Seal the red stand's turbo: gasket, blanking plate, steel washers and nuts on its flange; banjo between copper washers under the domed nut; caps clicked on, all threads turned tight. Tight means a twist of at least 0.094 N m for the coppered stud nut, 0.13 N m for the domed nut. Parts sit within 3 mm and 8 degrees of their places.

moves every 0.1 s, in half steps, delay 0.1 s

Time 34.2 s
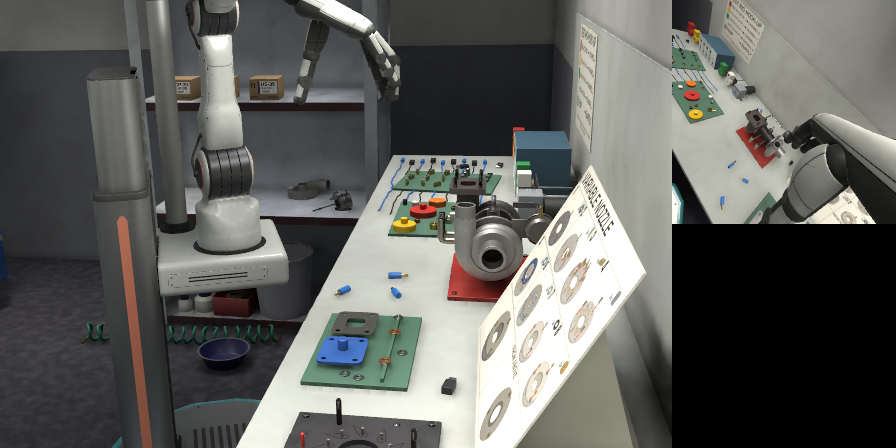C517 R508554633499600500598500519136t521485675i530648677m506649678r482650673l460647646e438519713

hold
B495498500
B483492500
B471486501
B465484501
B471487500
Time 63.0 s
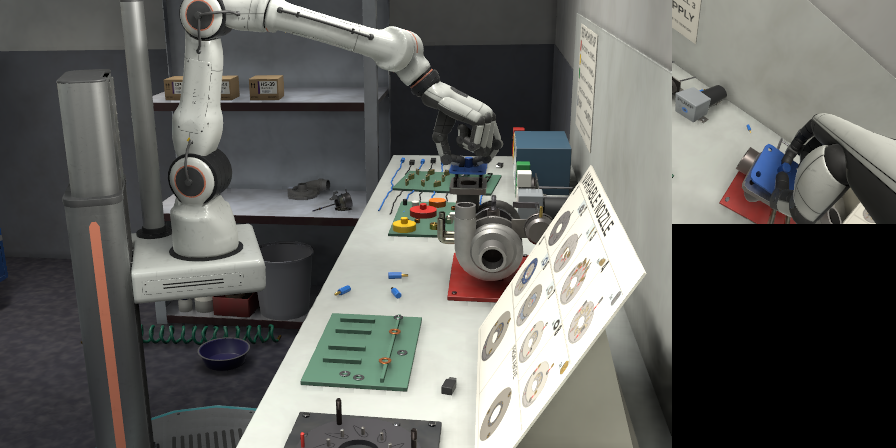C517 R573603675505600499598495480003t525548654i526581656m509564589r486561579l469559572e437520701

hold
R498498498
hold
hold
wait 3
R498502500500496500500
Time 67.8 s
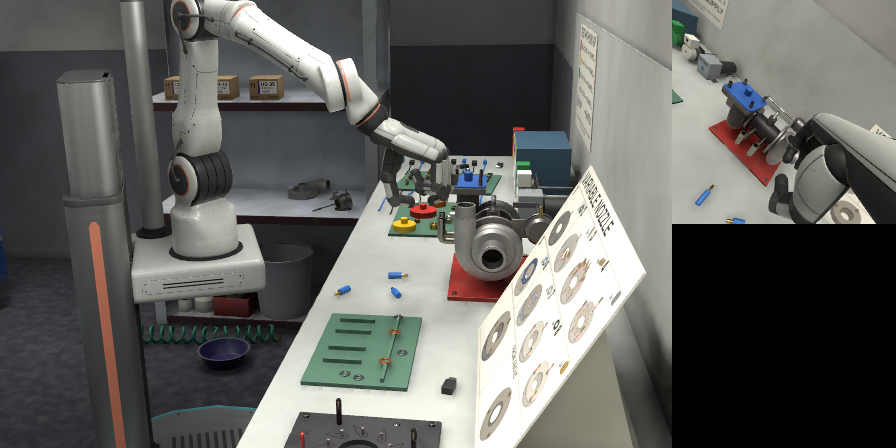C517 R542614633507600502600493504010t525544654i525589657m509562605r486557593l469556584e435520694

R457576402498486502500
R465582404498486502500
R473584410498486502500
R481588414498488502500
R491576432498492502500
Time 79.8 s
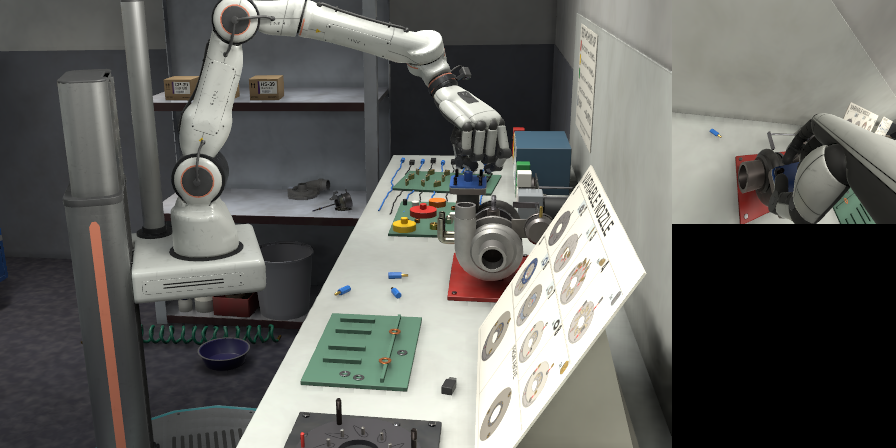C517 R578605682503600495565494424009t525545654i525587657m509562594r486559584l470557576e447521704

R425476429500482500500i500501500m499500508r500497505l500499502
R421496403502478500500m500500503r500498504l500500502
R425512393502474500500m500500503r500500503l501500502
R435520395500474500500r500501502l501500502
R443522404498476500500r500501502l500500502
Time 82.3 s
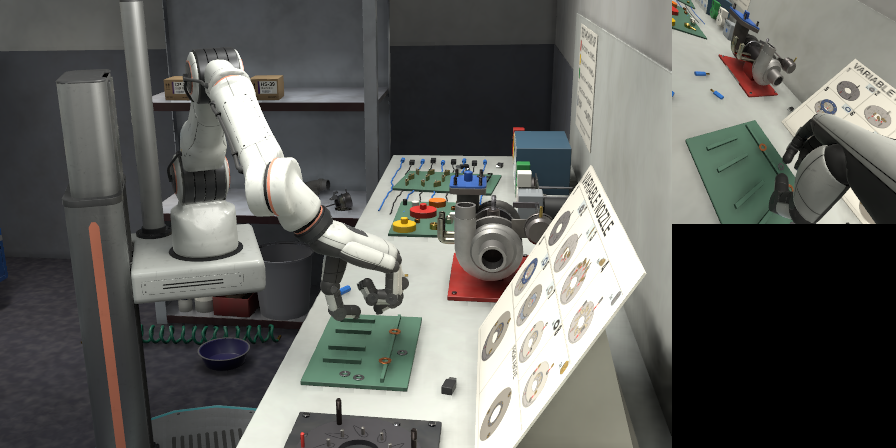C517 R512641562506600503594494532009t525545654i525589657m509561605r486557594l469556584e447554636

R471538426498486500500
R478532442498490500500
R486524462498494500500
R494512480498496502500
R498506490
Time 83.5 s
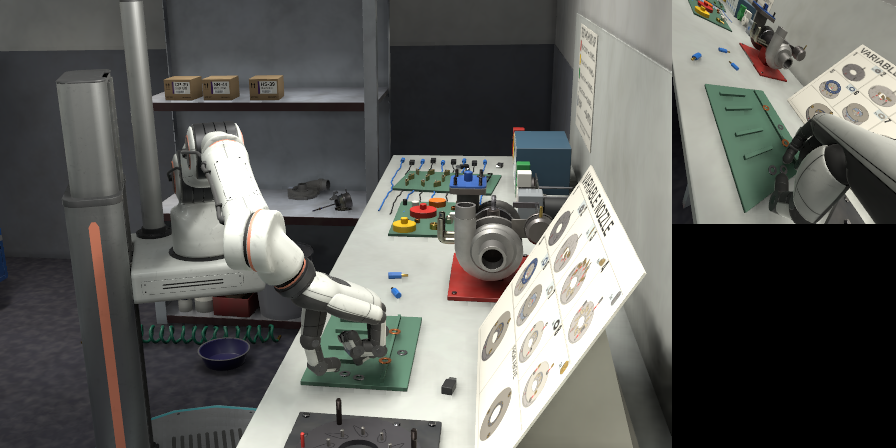C517 R506651545505600504590494543009t525545654i525589657m509561605r486557594l469556584e447576623

R502498506
hold
hold
hold
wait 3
R496512510
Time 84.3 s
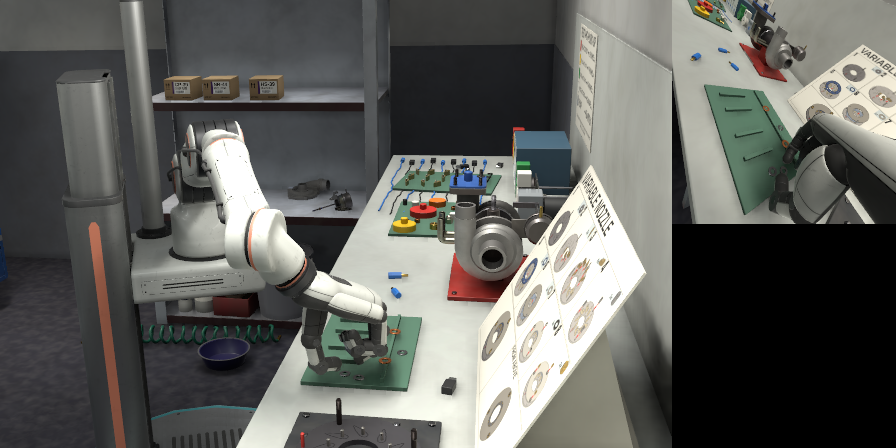C517 R506651546505600504590494543009t525545654i525589657m509561605r486557594l469556584e448576623

R494524518
R496524516
R498516508
R500508502
Rt500500501
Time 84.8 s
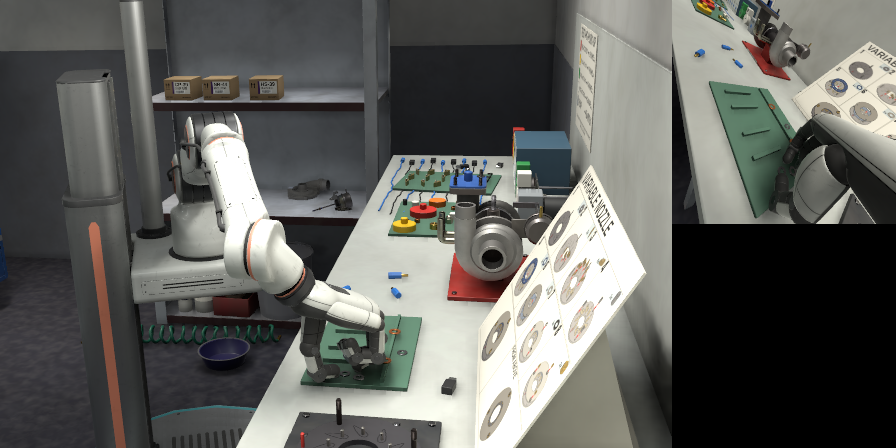C517 R505656548505600503590494543009t525545654i525589656m509561605r486557594l469556584e447572625

R500504502t499500501
hold
Rt499502501i500497500
Rt499504501i500495500
hold
Ri500495500
R502506502t500503500i501495500
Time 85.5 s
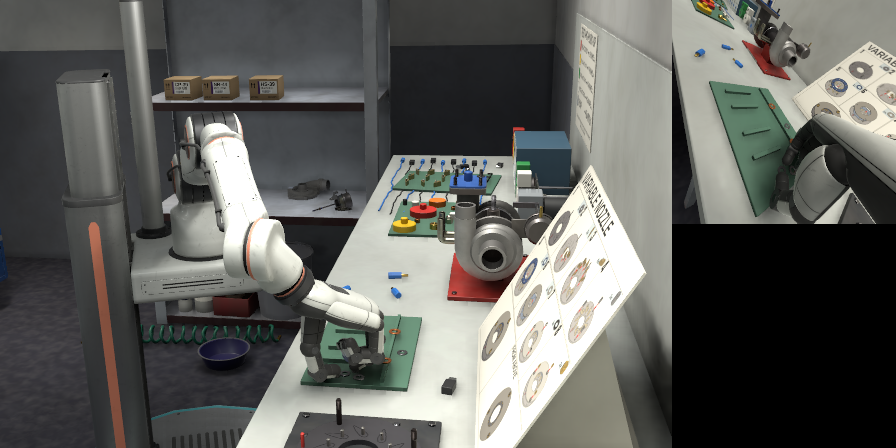C517 R505656548505600503590494543004t525548654i525585657m509561605r486557594l469556584e447572625

Ri501495500
Rt500503500i501495500
Rt500503500i500495500
Rt500499500i500499500
Rt500502499i500497498m500500498r500500498l501500499
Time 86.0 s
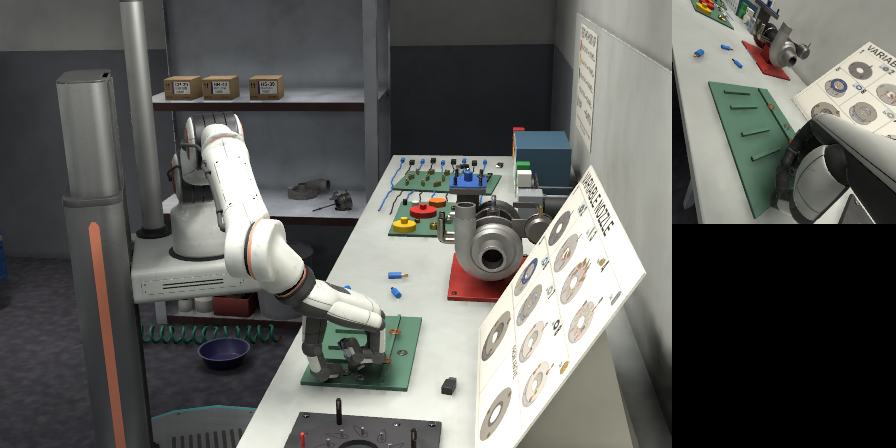C517 R505655548505600504590494543001t524549654i526581657m509561605r486557594l469556584e447573625

R498506502t500503498m500500495r500500496l501501496
R498502502t500504499i500496498r500500496
R498498502m500500495r500500496l501501496
R498490502m500500496r500500496l500501497
R498484502m500500496r500500496l500501497
R500482502t501503499i501497499m500500496r499501496l500500497
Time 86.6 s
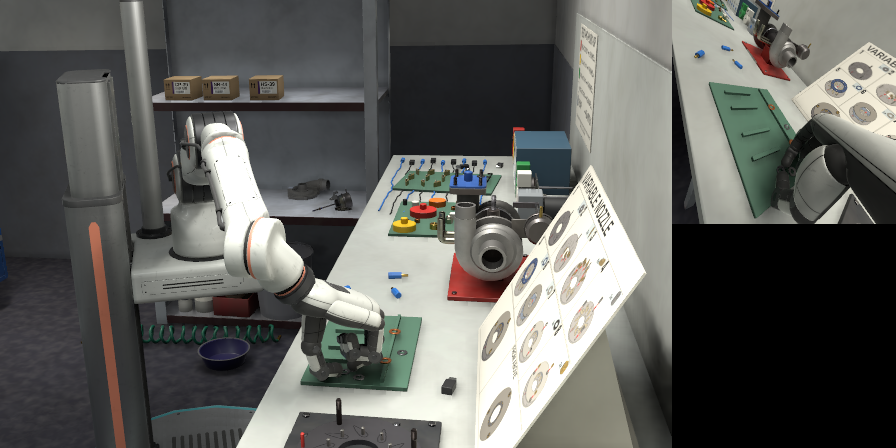C517 R505655548505600504590494543001t524549655i526581657m509562597r486557587l470558578e447572625

R500486502t501502499m500501498
Rm500501500r499502499l500499500
Rr500501501
Ri500498499m500500502l501500502
hold
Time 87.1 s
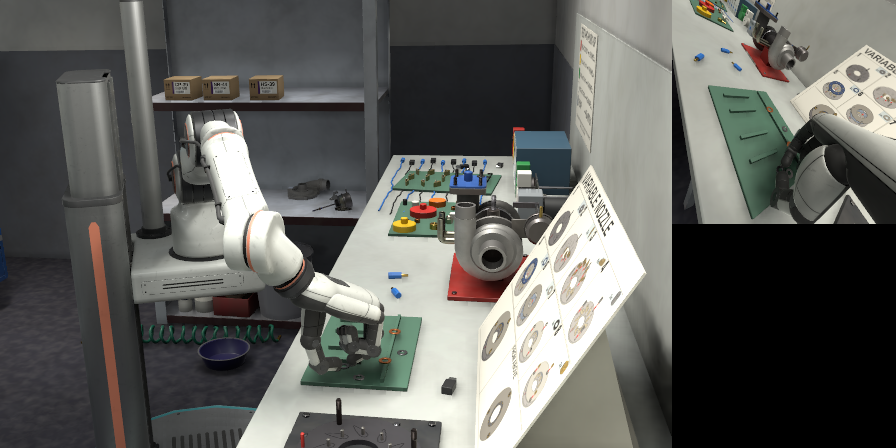C517 R505652548505600504590494543001t525549655i526581657m509563595r486559585l469557577e447571625

R502496504
R510482518
R522466536
R537448562
R549440584500498500500
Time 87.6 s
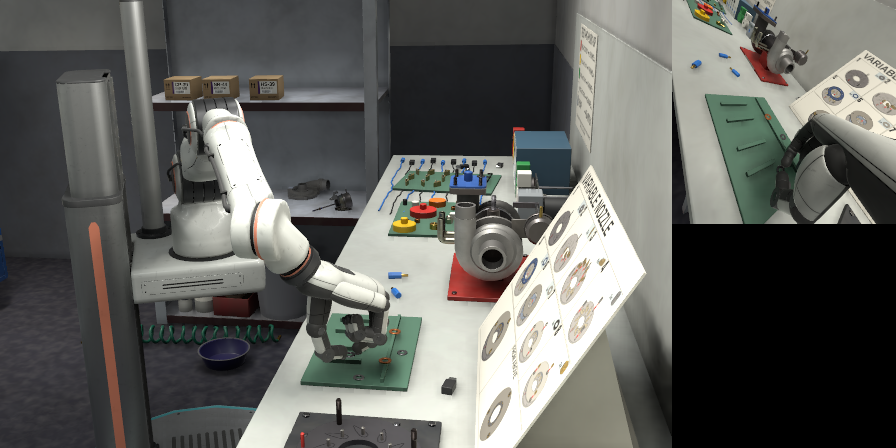C517 R508648553505600504590494543001t525549655i526581657m509562596r486559586l470557578e448566628

R555436594
R559438598500498500500t500503499i500497499
R561440599t500504499m500500499r500500499l500500499
R559442600502496500500t500504498i501496498m500500498
R559442600t500505498i501495498m500501497r500501497l500501498
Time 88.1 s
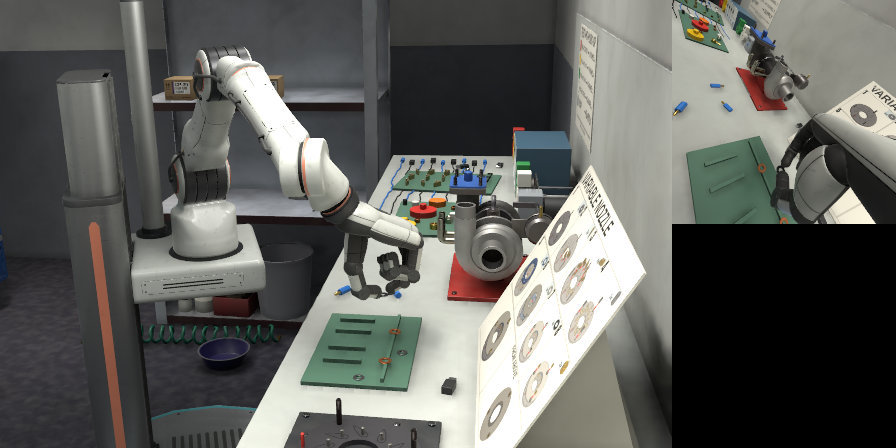C517 R524632578505600503590495544001t524550655i526581657m509562596r486559585l469557577e451545646

R559444598m500501497
R561446601502498498500l501501498
R561450603r499501498
R561452601502498500500
R561452601
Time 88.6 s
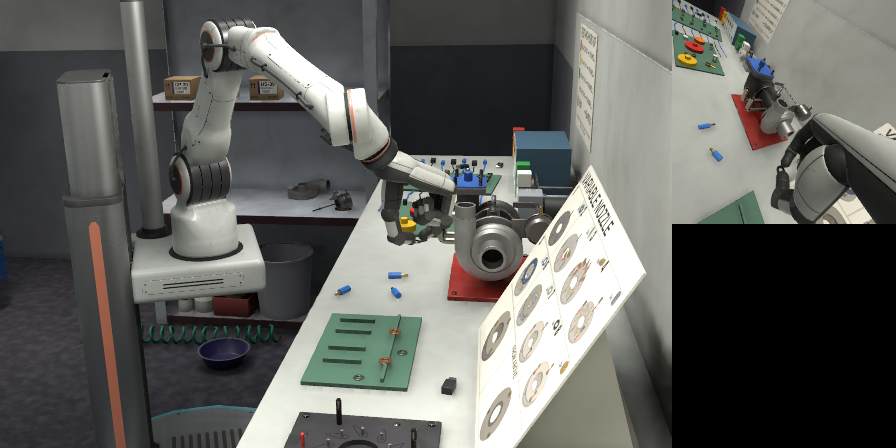C517 R542616608504600503589495546001t524550655i526581658m509563592r485560582l469559574e452531667

R559456602500496498500
R561458603
R561462605
R563466605502498500500
R563472605
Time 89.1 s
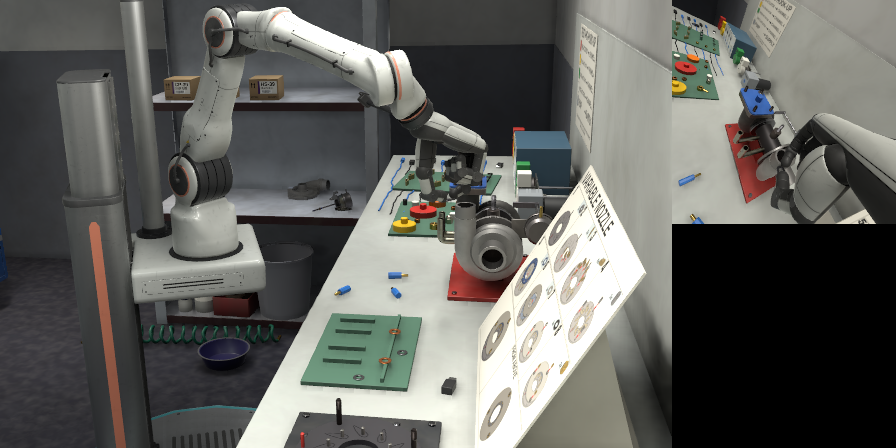C517 R560606636504600503588495548001t524550655i526581658m509563592r485560582l469559574e453527680

R563476607
R561484605500498498500
R557494600
R543502574
R526502546502500496500
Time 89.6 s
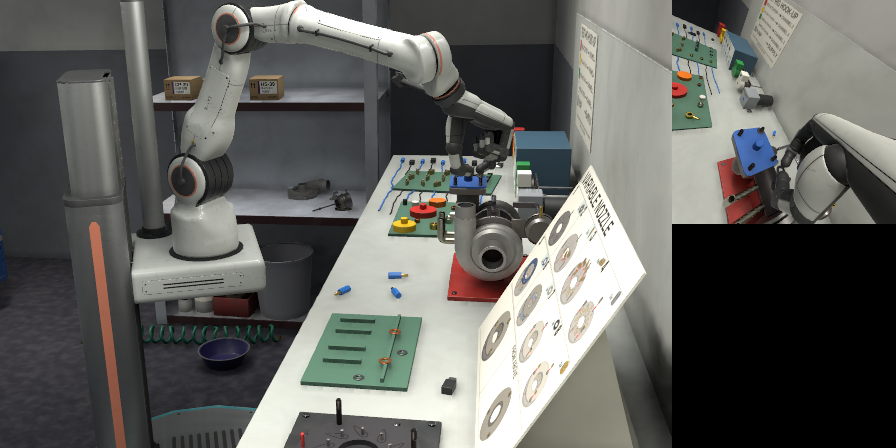C517 R576603662503600502587496549001t524550655i526581658m509563592r485560582l469559574e457526687

R512502522
R504502508
Rt501503499i501496498
R498498500m500499502r500499502l501499502
R498498500m500499503r500499503
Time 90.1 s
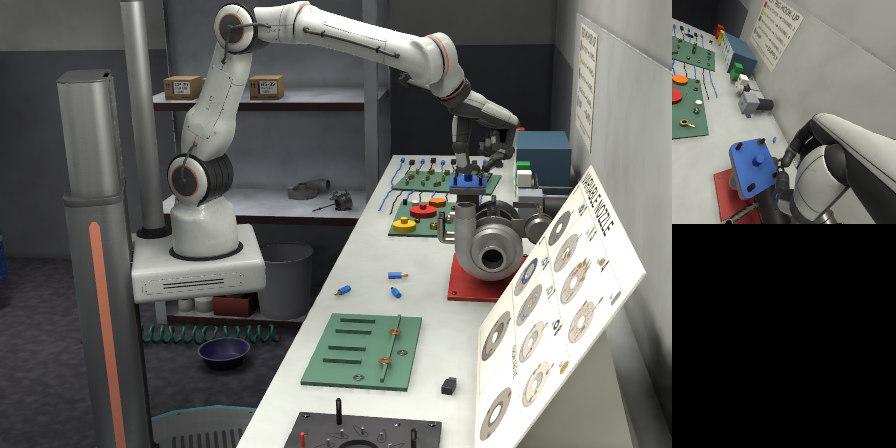C517 R578604665504600503587495549001t524550655i526581658m509563592r485560582l469559574e457526688

Rt500503499l501499502
Rm500500502r500500502l501499502
hold
R496498498
hold
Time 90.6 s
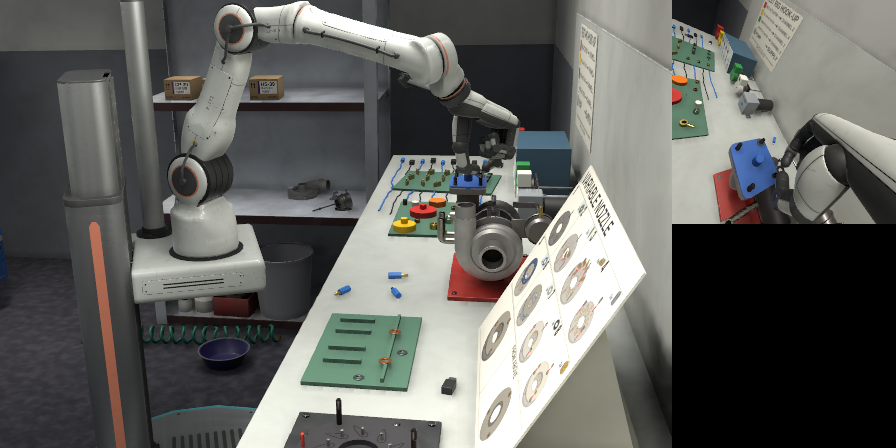C517 R578604665505600503587494549001t524549655i526580657m509562596r486559586l470557578e457526688

R496498500
hold
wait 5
R498504500
R498508500
R500508500
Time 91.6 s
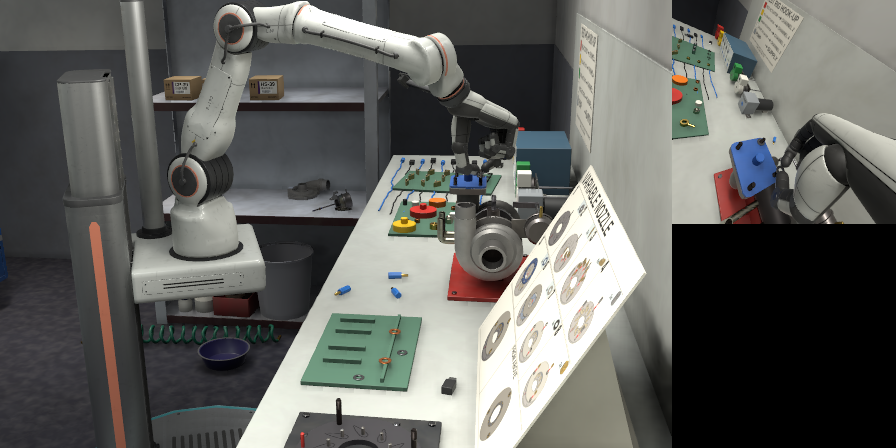C517 R578604665505600503587495549001t524549655i526580657m509562596r486559586l470557578e457526687

R500506500
R500506500
R500506500
R500506500
R498506500
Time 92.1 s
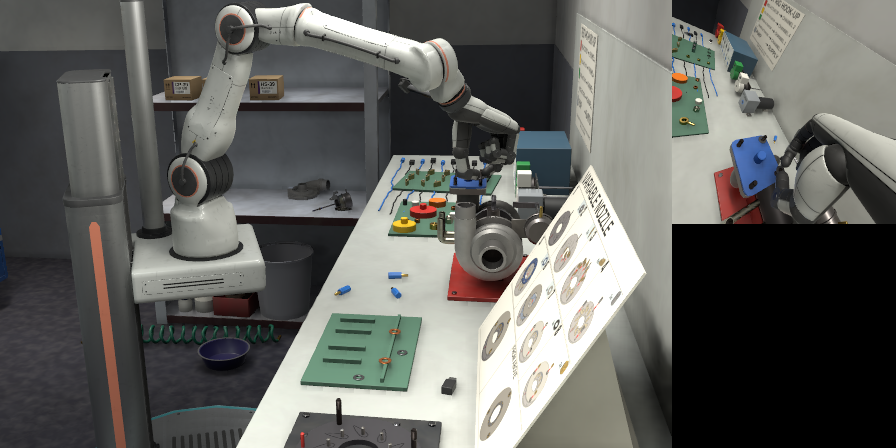C517 R578607664504600503587495549001t524549655i526580657m509562596r486559586l470557578e458526687

R498508502
R498510502
R498510500
R498508500
hold
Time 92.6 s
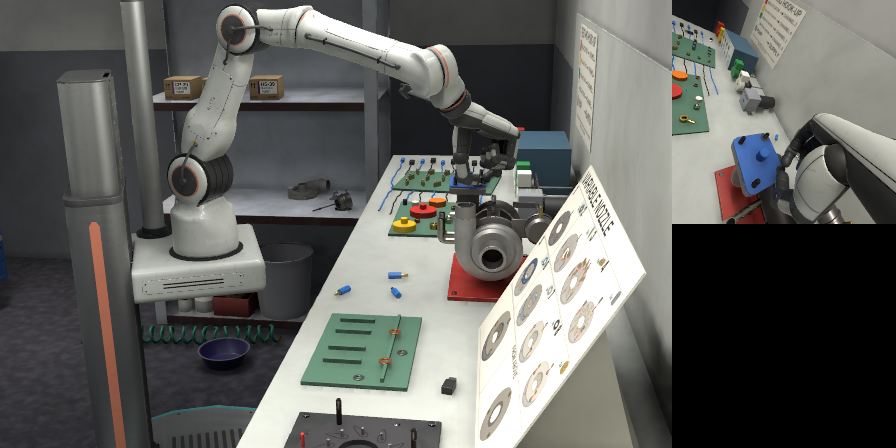C517 R578610664504600503587495549001t524549655i526580657m509562596r486559586l470557578e458527687

hold
hold
Rt500502499i500498499
Rt501500500i500499500
Rt500499500i500501500
Rt500498500i500502500
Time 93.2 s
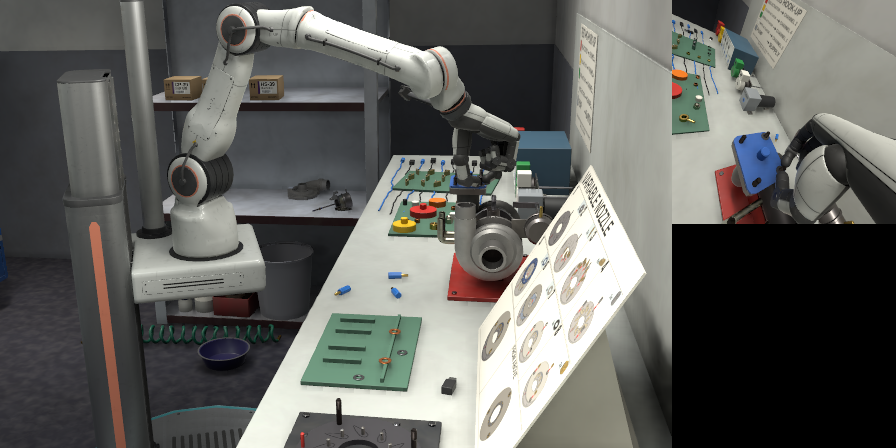C517 R578610665505600503587495549001t525549655i526580657m509562596r486559586l470557578e458527687

Rt500497500i500503500
Rt500496500i500504500
Rt500494500i499506500m500500503r500500503l500500502
Rt500497500m500499506l500498503
Rt500499500i499503499m500500507r500500503l501498504
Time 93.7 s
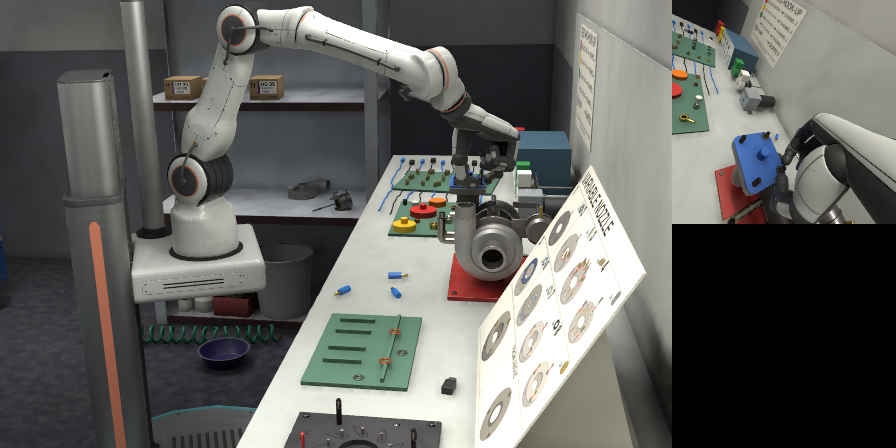C517 R578610665505600503587495549008t524545655i526586657m509562597r486559586l470557578e458527687

Rm500500505r500500503l501499503
R496490500m500500503r500500503l501500503
R496478500t500501500
R490464488500508500500t500502500r500499502
R480454468500524500500i500499500m499500501
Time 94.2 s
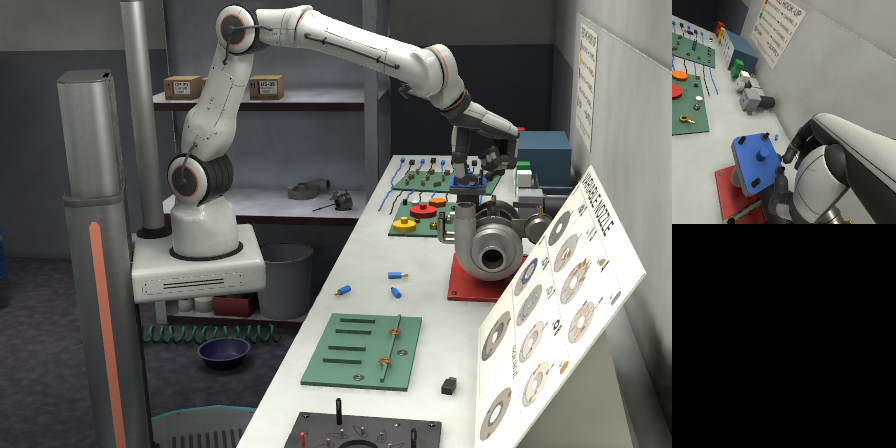C517 R578608664505600503587494549010t524544655i525589657m509561604r486559592l470555584e458526687

R466460446500540500500l500500501
R455482426500554500500r500499501
R453502418498562500500
R457510422498564500500
R461514430498562500500
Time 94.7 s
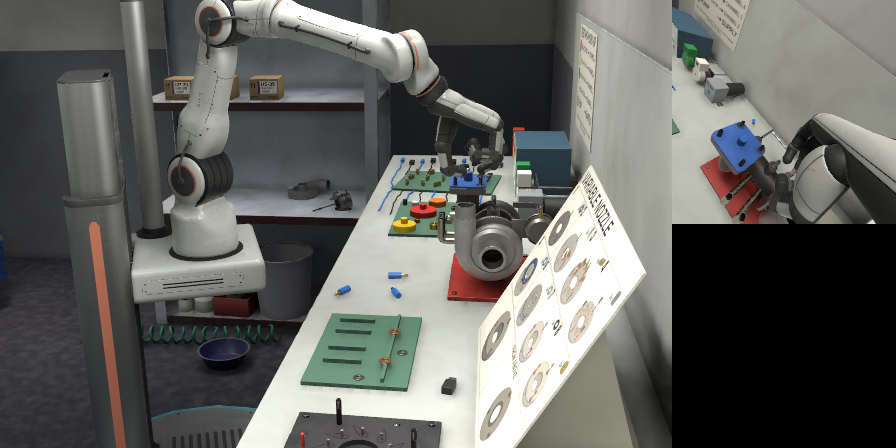C517 R569602649505600502599495511008t524545655i525588657m508561605r486557593l470555585e446522691

R465518436498558502500
R468518444496556502500
R472518448496552502500
R474516454496548500500
R476516454496548502500
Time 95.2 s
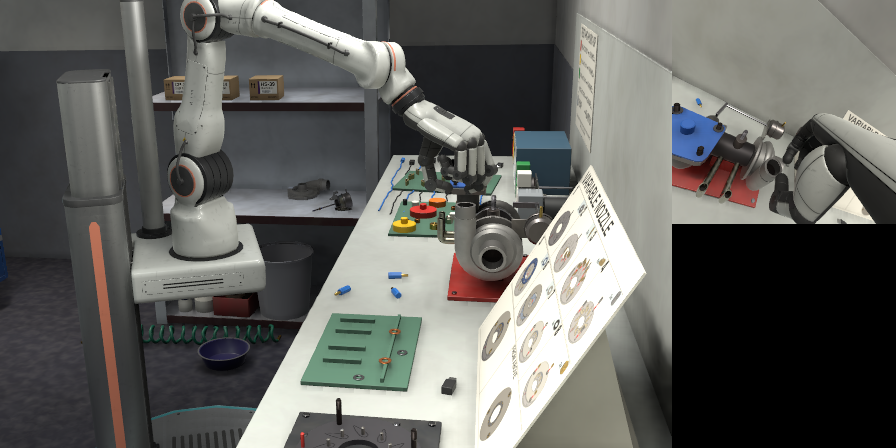C517 R560606632505600499591495458008t524545655i525588657m508561605r486557594l470555585e439520695

R476518456496548502500
R476520454496548502500
R474524450496552502500
R472526444496558502500
R470530440498562504500
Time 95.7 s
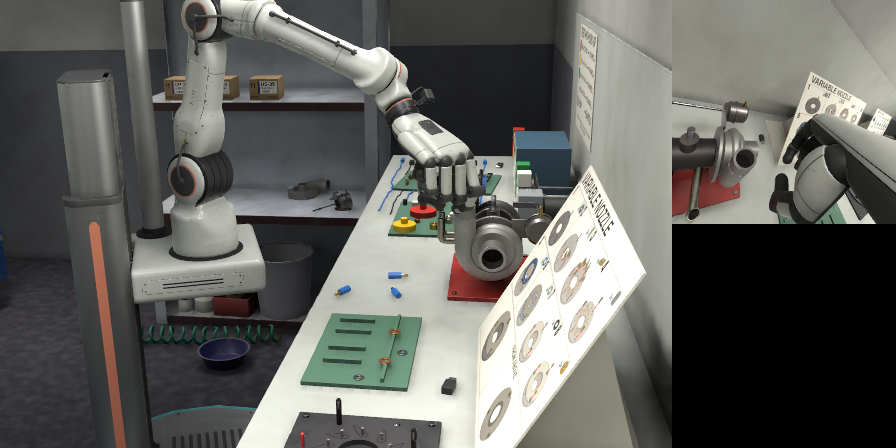C517 R553611619504600497562495422008t524545655i525588657m508561605r486557594l470555585e440520695

R467532438498562504500
R465538434496564502500
R465540432496564502500
R461548426498564504500
R457554420498564504500
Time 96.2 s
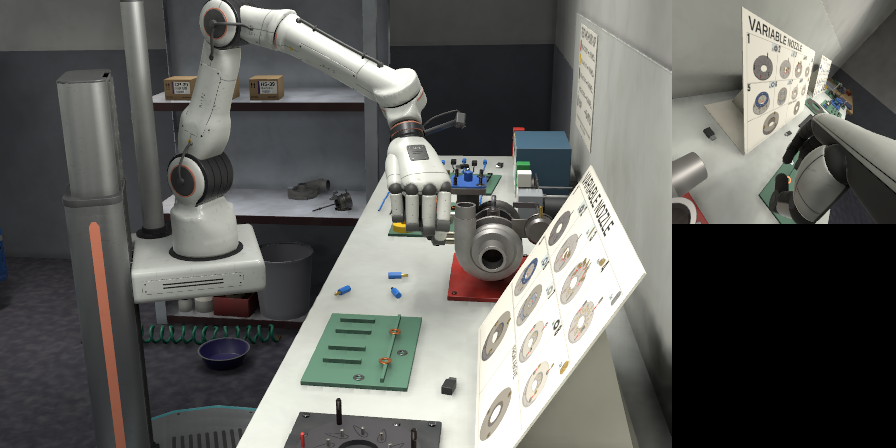C517 R544620602501600495508495400008t524545655i525588657m508561605r486557594l470555585e451524688

R453564412498552504500
R451572408498528502500
R449578408498510502500
R451580414
R461570432
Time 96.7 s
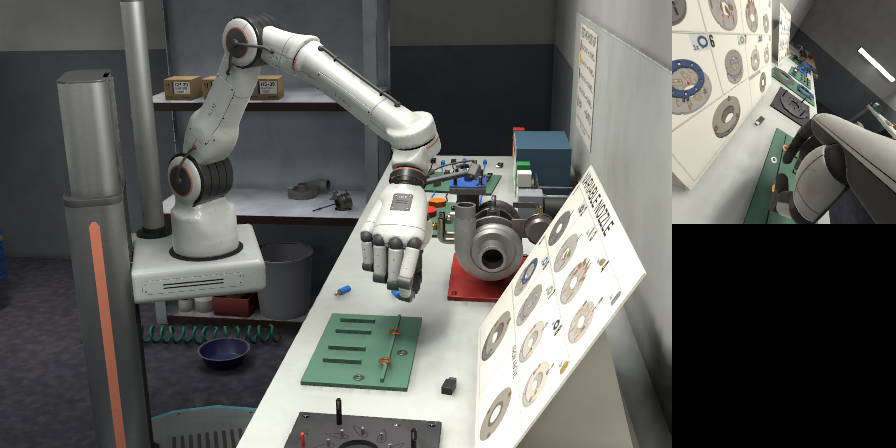C517 R531638578498600496472495404008t524545655i525588657m508561605r486557594l470555585e463533673

R474552454
R486530474
R492514490
R496504498
hold
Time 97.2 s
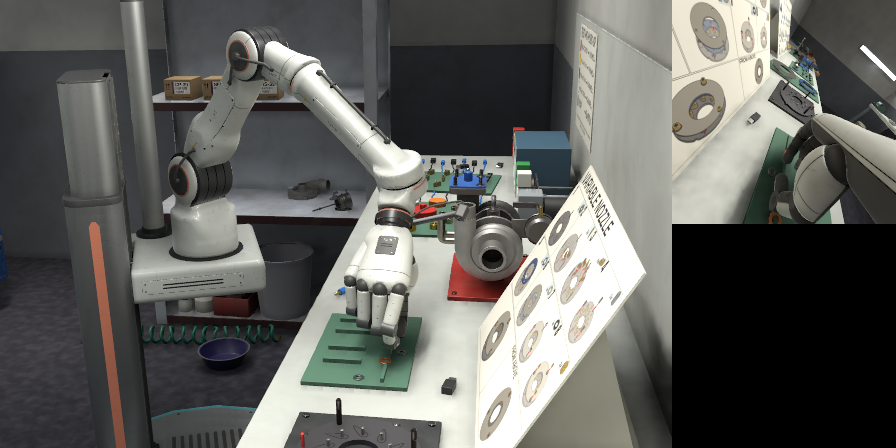C517 R525650567497600495472495404008t524545655i525588657m508561605r486557594l470555585e465538666

hold
R500500502
hold
hold
hold
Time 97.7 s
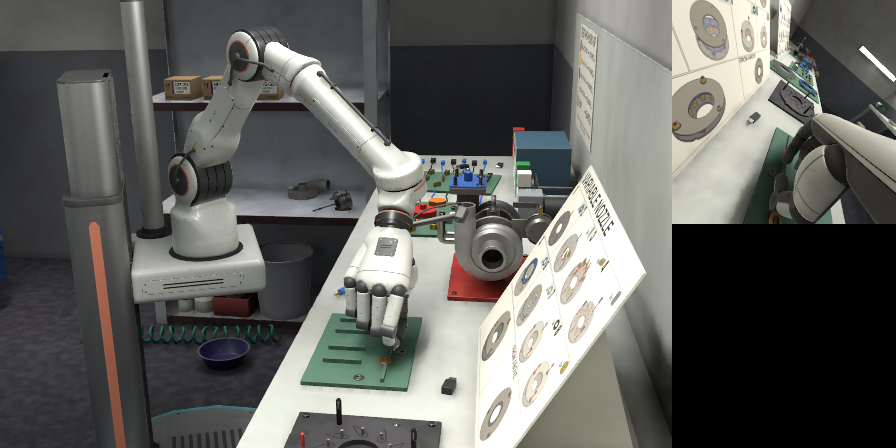C517 R525651566497600495472494404008t524545655i525588657m508561605r486557594l470555585e465538665

R500496504
hold
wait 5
R508510498
R514522496
R512526498
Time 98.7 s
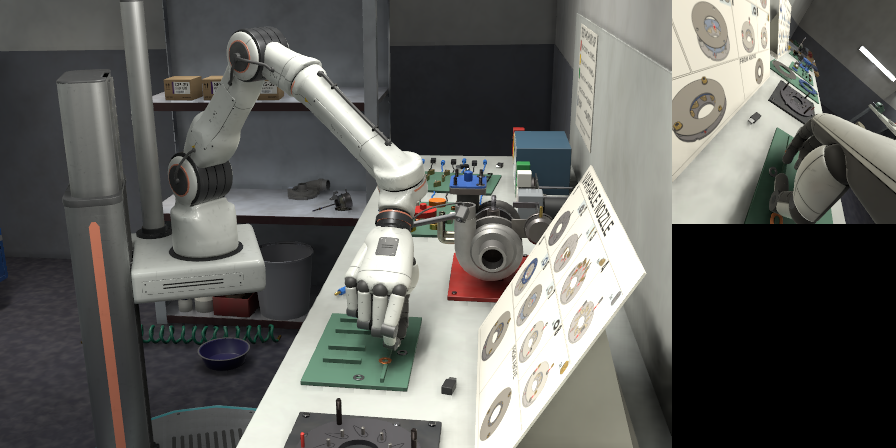C517 R526651566497600495472494404008t524545655i525588657m508561605r486557594l470555585e466539665

R504518500
R500508502
hold
hold
Rt500501501i500497500
Rt500504500i500495500
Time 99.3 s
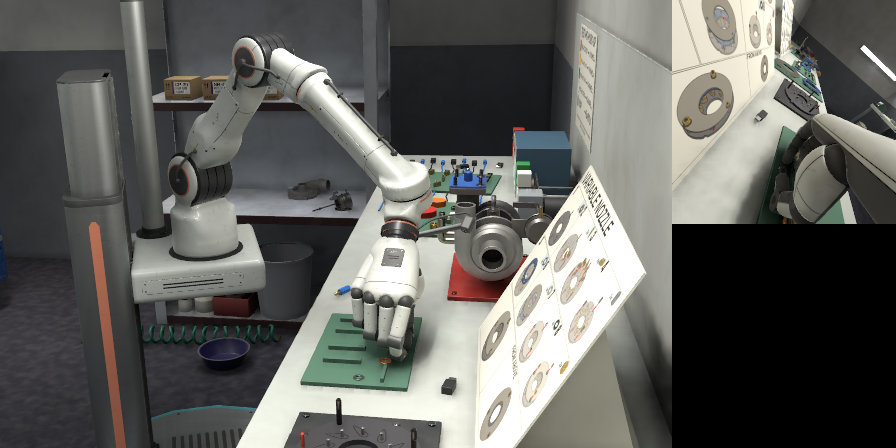C517 R528655566498600495472494404008t524546654i525588657m508561605r486557594l470555585e468541664

hold
Ri501495500
Rt501503500i501495500
Ri500495500
Rt500503501i500495500
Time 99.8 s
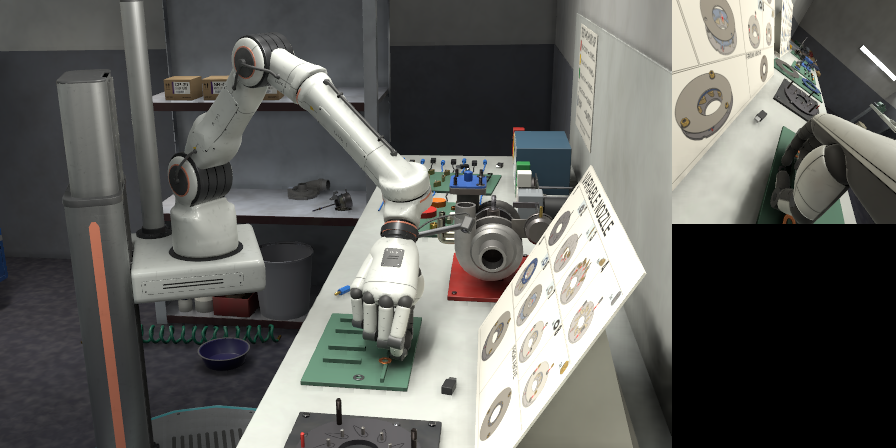C517 R528655566498600494472494404001t524550654i526583657m508561605r486557594l470555585e468541663

Rt500499500i500499499
Rt501501499i501497498m500501498r500500498l500501498
Rt501502498i501496497m501500495r500500496l501501496
R498502504r500500496
R498498504m500500495r500500496l501501496
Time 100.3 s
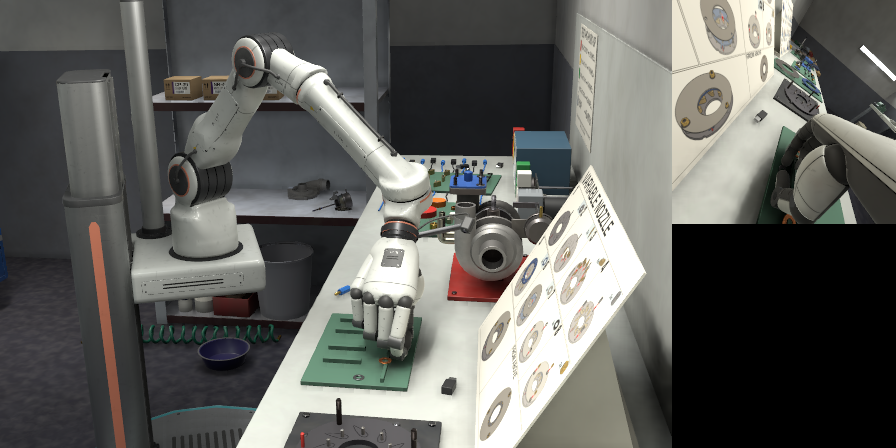C517 R528656566498600495472494404000t525550654i526583656m509561601r486557590l470556581e468541663

R498494502i500496499m500500495r500500496l501501496
R498488502
R498482502m500500496r500501496l500501497
R498482502t500502499i501498499m500501497
R498486502m500501500r499502499
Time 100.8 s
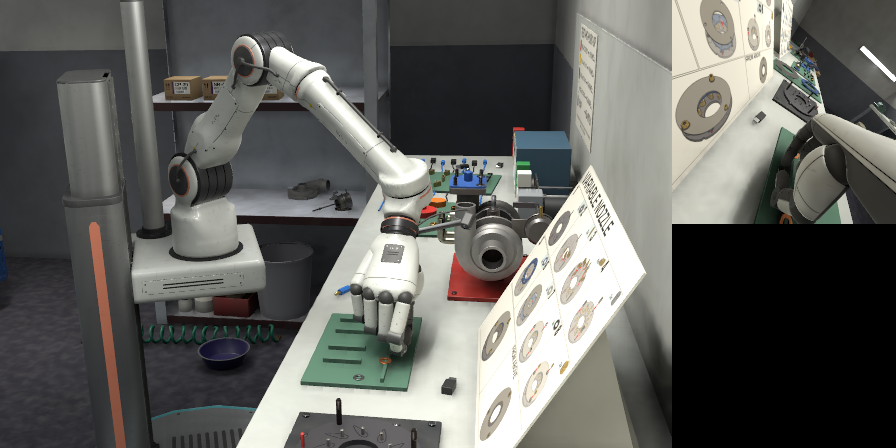C517 R528653566497600495472494404001t525550654i526582657m509562595r486558585l470557577e468540664

Rl500500501
R500496502i500498499m500500502r500501501
hold
hold
R504484522500492500500
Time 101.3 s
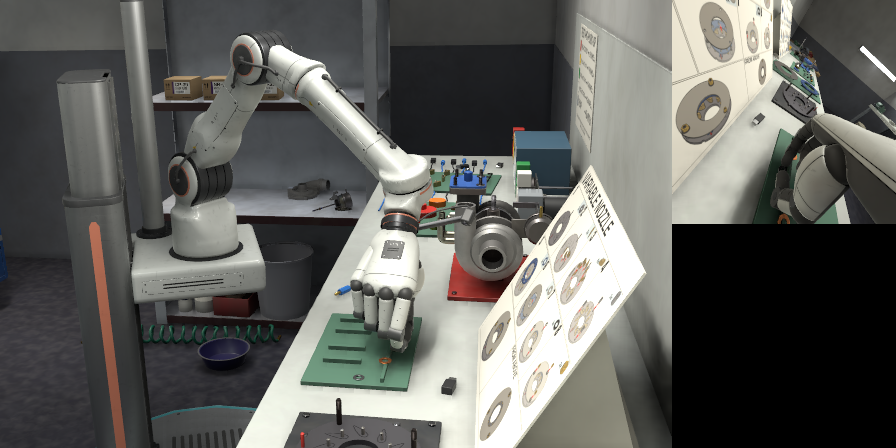C517 R528652566497600495472494404001t525550654i526582657m509562596r486559585l469558577e467540664

R510466546500482500500
R519444574500468500500
R521434594500456500500
R521430606500446500500i500497499
R519430608502440500500t500503499
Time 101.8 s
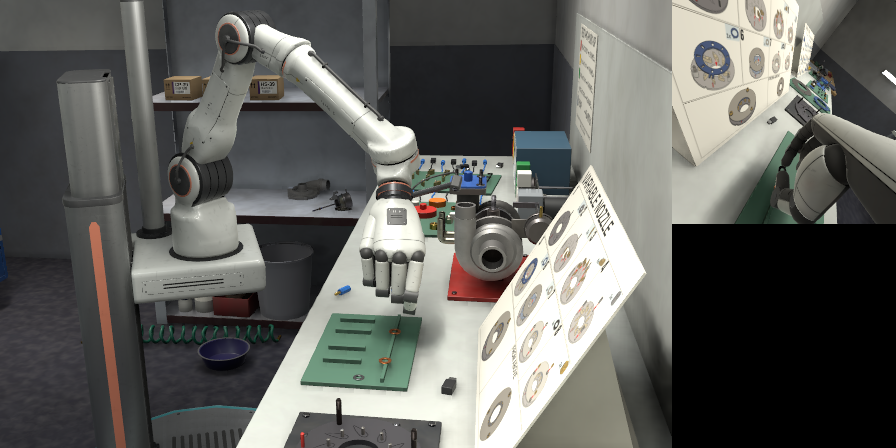C517 R533638586499600493505493400001t525550654i526582657m509562596r486559585l469558577e455527680

R517434606502438500500i501496498m500500499r499500499l501500499
R517436602504438498500t500504499m500501498r499501498l501500498
R515444592504440498500m500501497r500501497
R513450582504446500500l500501498
R513458574504450500500m500500498
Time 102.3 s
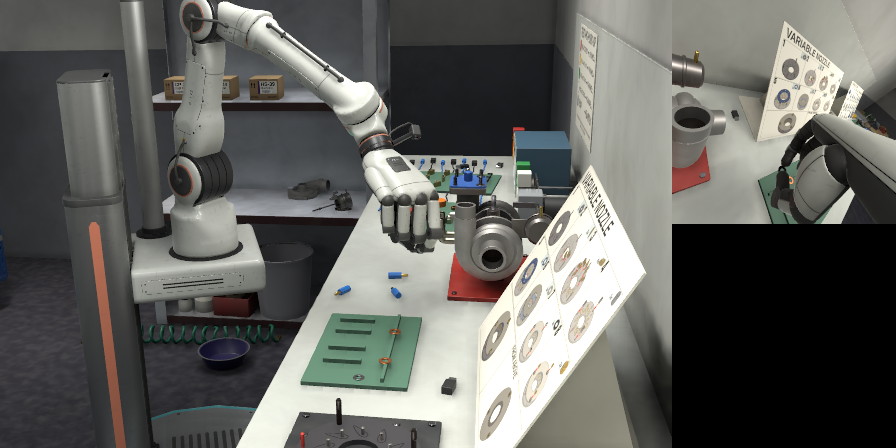C517 R537624610502600493553493416002t524550655i526582657m509563593r486560583l470558575e439520694

R513464568504454498500
R513466566504456498500
R513468564504458500500
R517466568504456500500
R519466572504452498500
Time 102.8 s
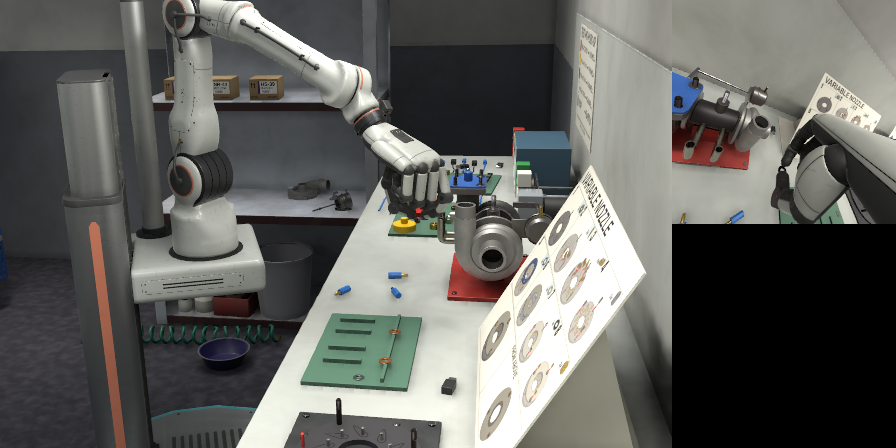C517 R541615628503600495583495445001t524550655i526582657m509563592r486560582l469559574e429519701

R521464582504448498500
R525464590504442500500
R533464602504438500500
R539468608506436500500
R547474612506438500500
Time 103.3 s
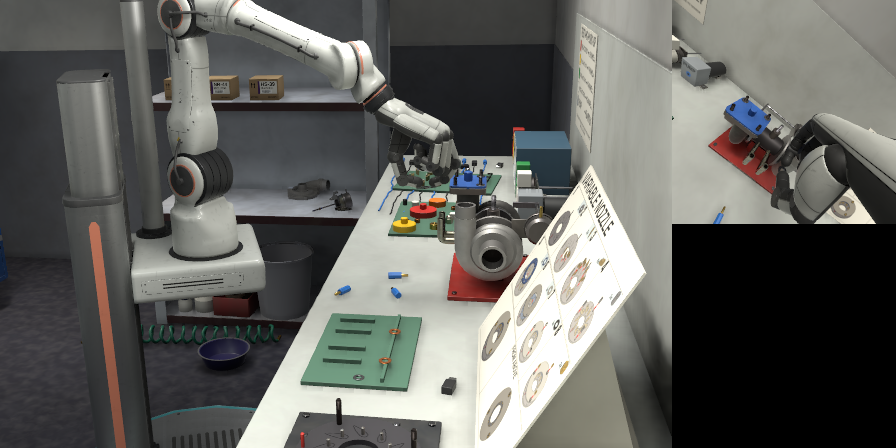C517 R548606652505600497600495493001t524550655i526582657m509563592r486560582l469559574e426519703

R555480614504438498500
R563490611504442498500
R563500601506452500500
R551506576506466500500
R536506550504478498500
